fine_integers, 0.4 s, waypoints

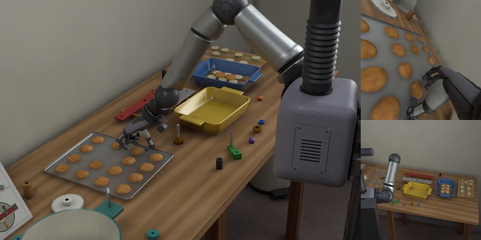R 540 -133 10, -1 0 -100, 99 16 -1, 32, tips 13 8 91, 13 70 92, 6 36 62, -8 34 55. Base. Camera 17 1021 822, 27 -83 -49, -95 -30 -3
53954,-13337,1043,-20287,-23902,24,3249,1268,823,9145,1270,7022,9216,555,3641,6212,-848,3364,5541,0,0,0

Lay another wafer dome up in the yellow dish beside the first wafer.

53946,-13383,35,-20314,-23897,7,3256,1220,863,9160,1243,6976,9226,556,3649,6149,-850,3362,5494,-3,1,0
